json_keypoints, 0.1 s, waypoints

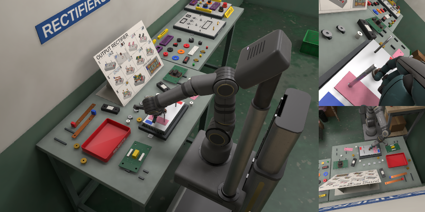R 362 -4 59, 8 -1 -100, 2 -100 1, 30, tips 12 10 91, 13 69 92, 6 37 62. Base. Camera -82 774 1032, 35 -62 -71, -87 -49 0
{"arm": {"points": [352.2, -3.4, 178.2, 361.7, 20.9, 58.4, 362.6, -29.5, 58.9], "thumb": [12.4, 9.8, 91.2], "index": [13.1, 68.6, 91.8], "middle": [5.6, 36.9, 61.9]}, "base": [0.0, 0.0, 0.000]}

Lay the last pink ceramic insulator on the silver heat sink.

{"arm": {"points": [387.8, -64.6, 249.3, 374.9, -36.2, 130.6, 389.1, -85.2, 128.4], "thumb": [11.6, 9.4, 91.2], "index": [13.1, 68.6, 91.9], "middle": [5.6, 36.8, 61.7]}, "base": [0.6, 1.0, 0.000]}
